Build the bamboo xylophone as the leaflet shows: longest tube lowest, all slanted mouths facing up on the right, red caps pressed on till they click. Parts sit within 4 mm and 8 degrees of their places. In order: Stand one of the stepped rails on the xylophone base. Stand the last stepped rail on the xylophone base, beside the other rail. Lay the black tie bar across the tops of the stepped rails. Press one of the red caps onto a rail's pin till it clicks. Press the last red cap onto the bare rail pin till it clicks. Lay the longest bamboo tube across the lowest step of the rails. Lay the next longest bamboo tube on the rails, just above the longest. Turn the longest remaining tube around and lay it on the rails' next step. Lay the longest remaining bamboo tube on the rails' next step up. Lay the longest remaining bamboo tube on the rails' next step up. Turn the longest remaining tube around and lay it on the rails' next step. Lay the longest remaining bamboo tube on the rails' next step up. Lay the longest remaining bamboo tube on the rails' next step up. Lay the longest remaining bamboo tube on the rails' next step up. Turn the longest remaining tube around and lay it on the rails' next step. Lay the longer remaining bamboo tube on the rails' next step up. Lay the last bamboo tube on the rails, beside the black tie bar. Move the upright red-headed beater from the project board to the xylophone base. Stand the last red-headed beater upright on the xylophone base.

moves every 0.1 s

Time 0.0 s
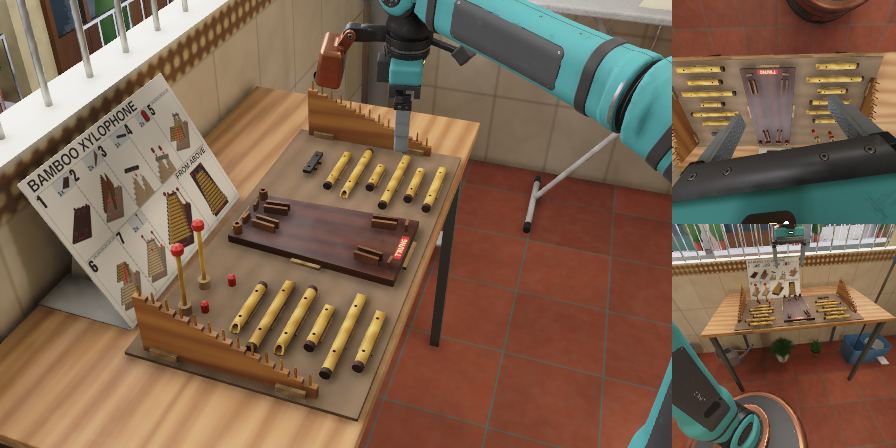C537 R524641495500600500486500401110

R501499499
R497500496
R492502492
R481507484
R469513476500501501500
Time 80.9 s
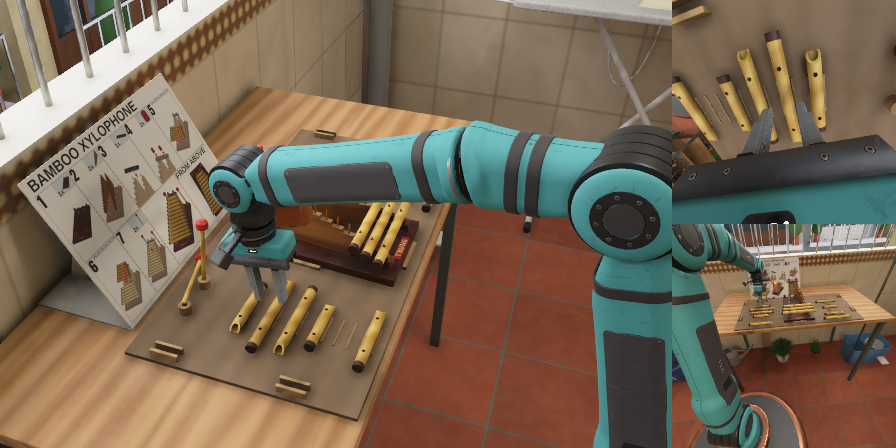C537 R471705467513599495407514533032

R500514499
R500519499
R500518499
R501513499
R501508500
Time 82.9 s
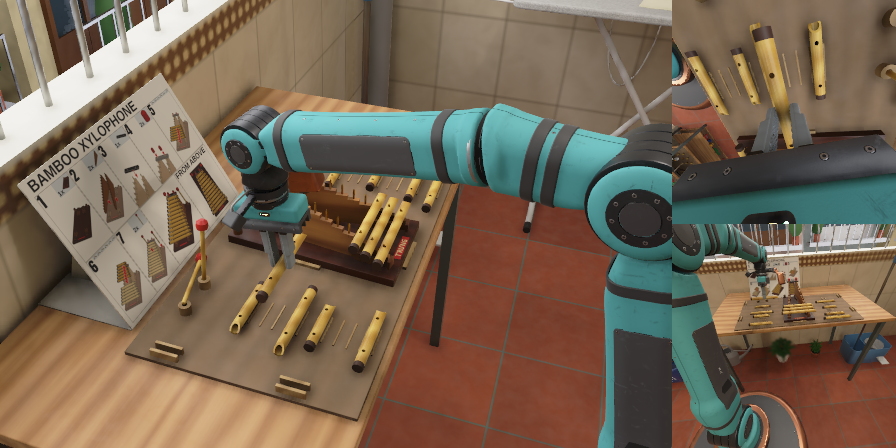C537 R477690475513599496407514533017

R531473541500500500500
R534482544
R536489546
R536493546
R536496547
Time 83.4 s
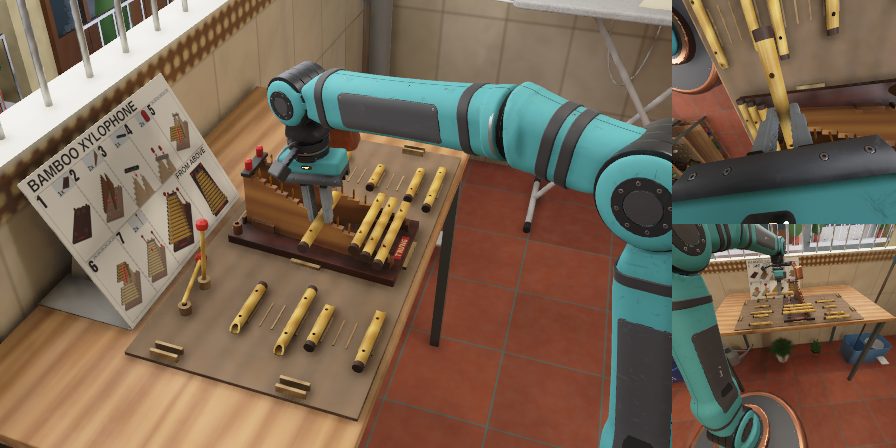C537 R493684496513599495407514533017

R536498547
R534503545
R531507539501501500500
R523512529
R514514517
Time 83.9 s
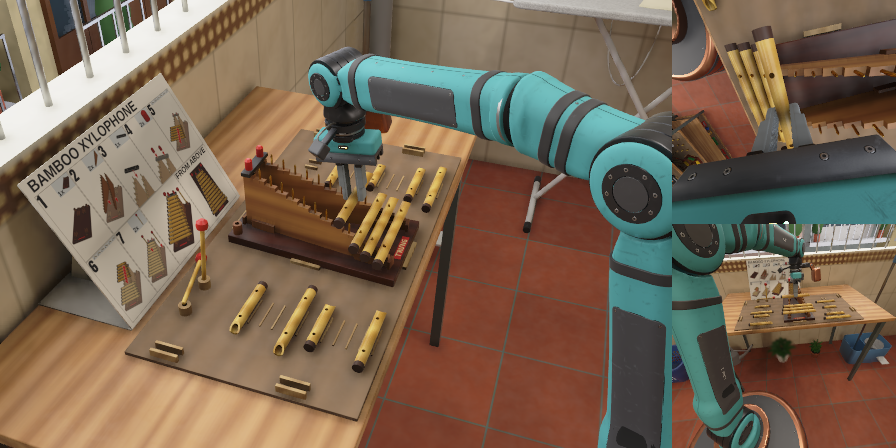C537 R507687514513599495407513534017

R506513508
R503509502
R502505500
hold
hold
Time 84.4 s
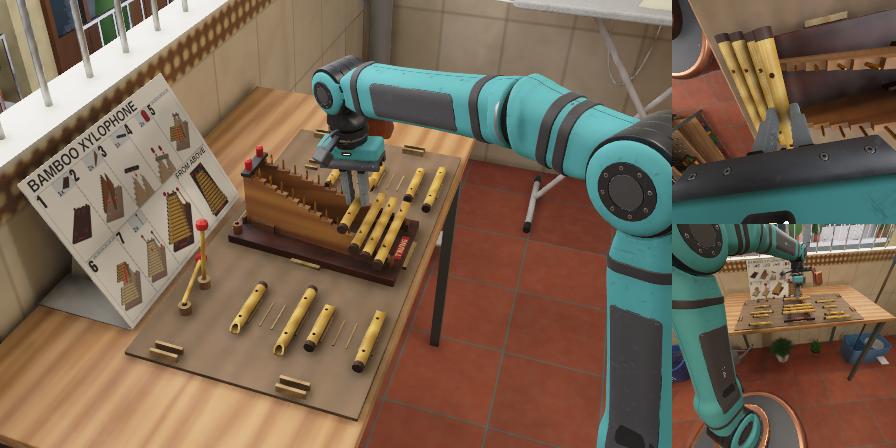C537 R508691516513599495407514534017

hold
R501500499500500501500
R501502499501499502500
R501504499
R500505499
R500507499500500501500
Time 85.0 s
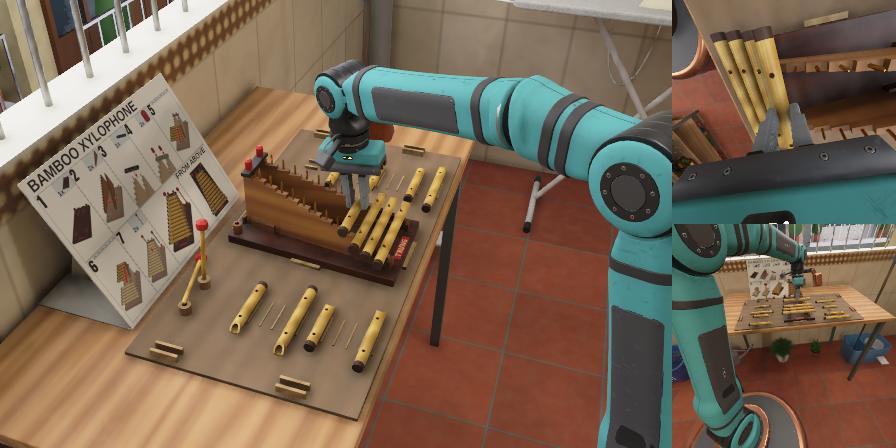C537 R508693516511599496406512533017

R500509500
R501508499
R501507499
R501505499
R501503499
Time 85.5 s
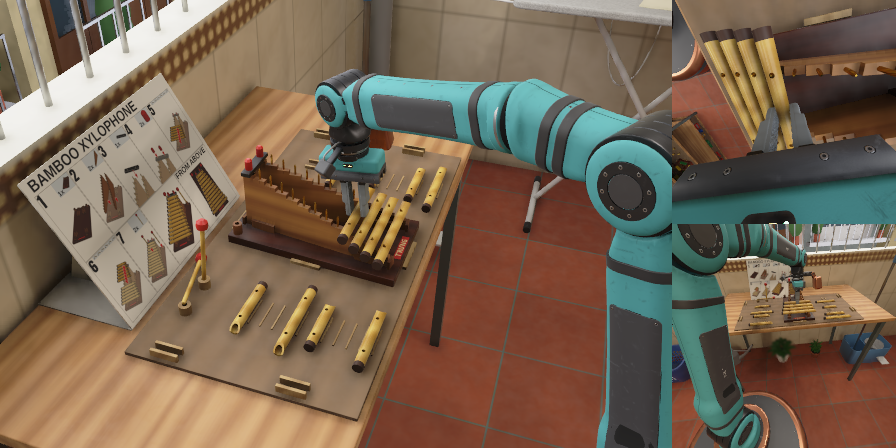C537 R508697516511599496406511533017

hold
hold
hold
R501499499500500500510
R501499499500500500508
hold
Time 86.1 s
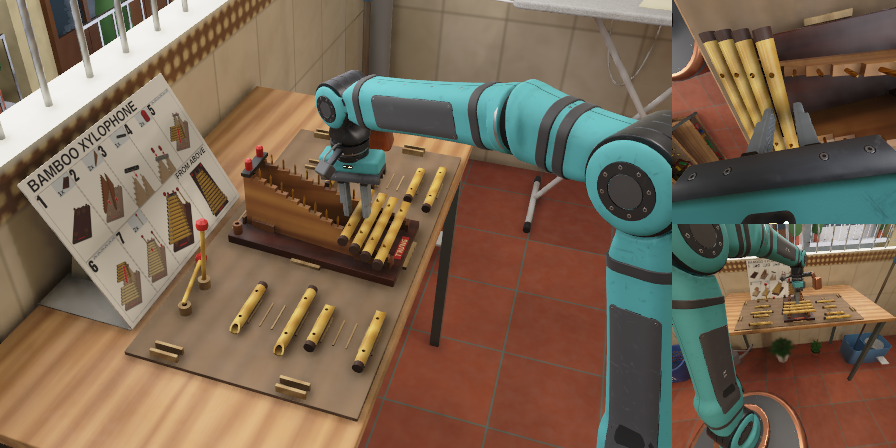C537 R508697516511599496406511533025

hold
R501495500
R502488501
R507481507
R517479517
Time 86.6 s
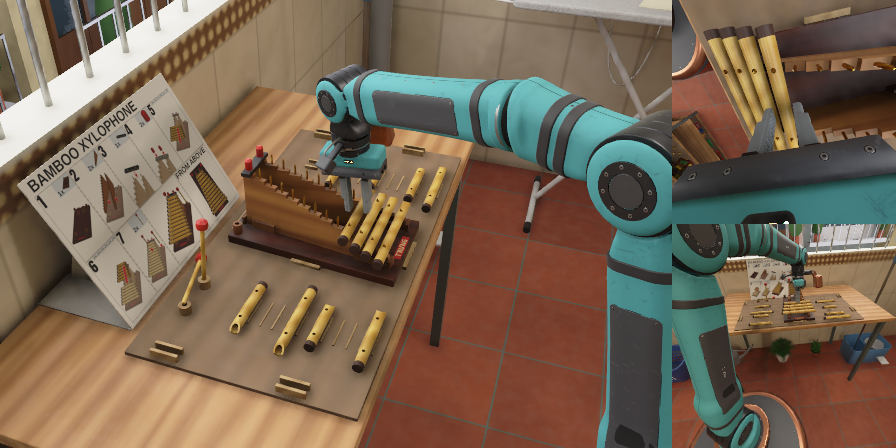C537 R509694517511599496406511533025

R527483528
R536491538
R540498543500500499507
R542503545
R541506545500500498500
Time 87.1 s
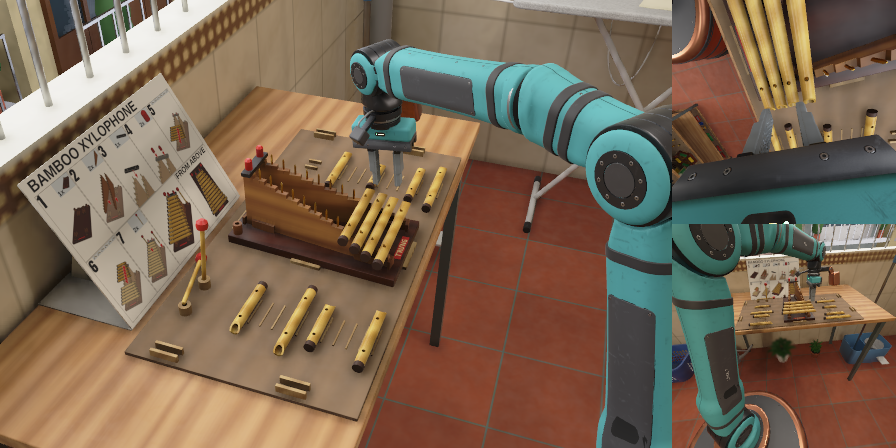C537 R525690534511599496406512533032

R542508544
R542510544
R542512544500500499500
R538515541
R534518537
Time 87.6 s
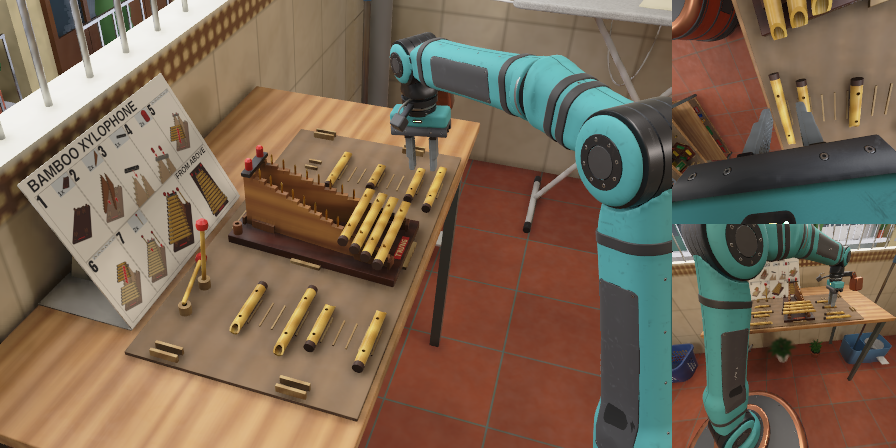C537 R544696555512599495407513533032

R526519527501500499500
R516519517
R507514507
R503510502
R502505500
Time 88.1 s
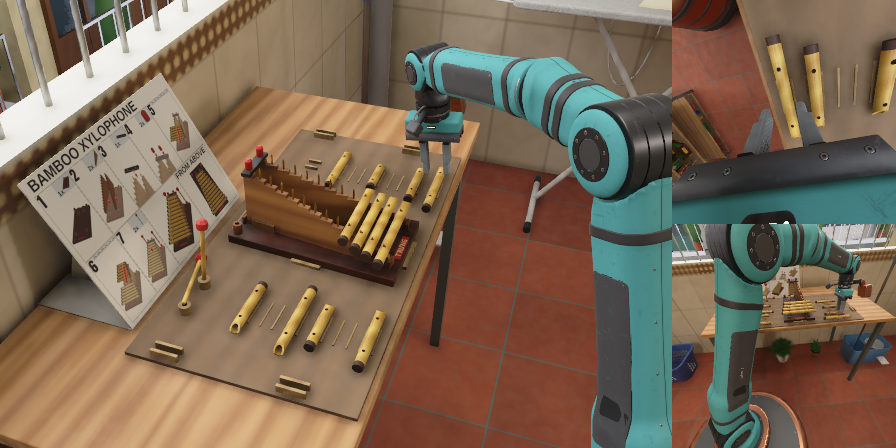C537 R551704563513599495407514533032

hold
R501500499
hold
hold
hold
R500506498
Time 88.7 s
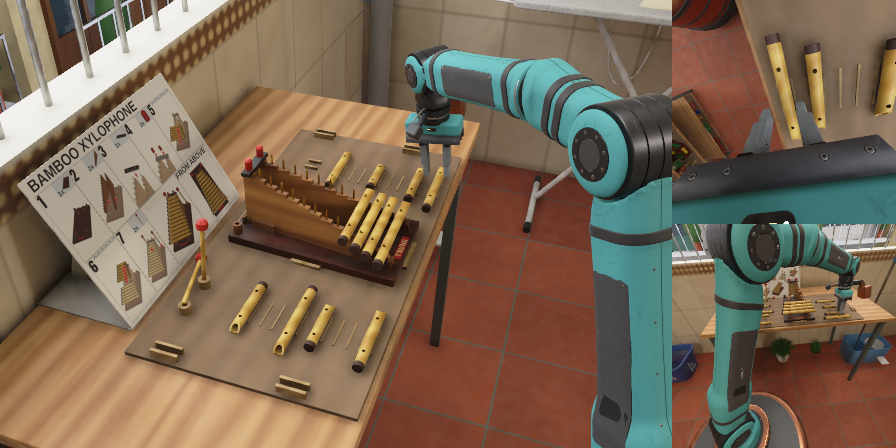C537 R552705563513599495407514533032

R500513498
R500519498
R500517499
R501513498
R501508499
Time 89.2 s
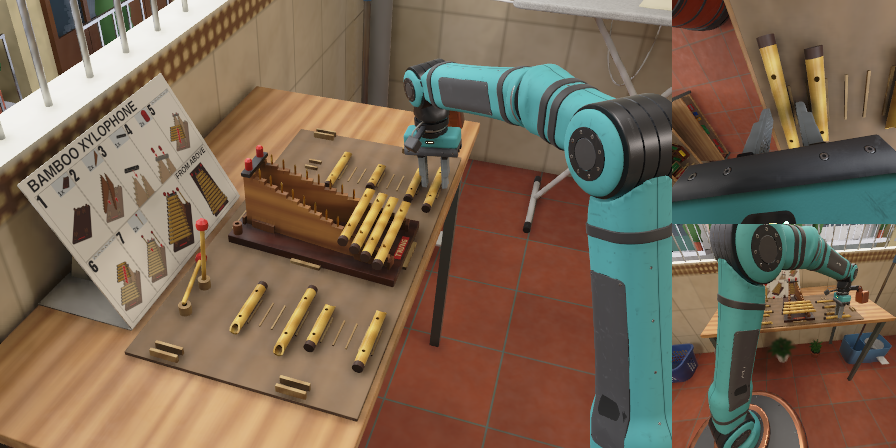C537 R551713562513599495407514533032

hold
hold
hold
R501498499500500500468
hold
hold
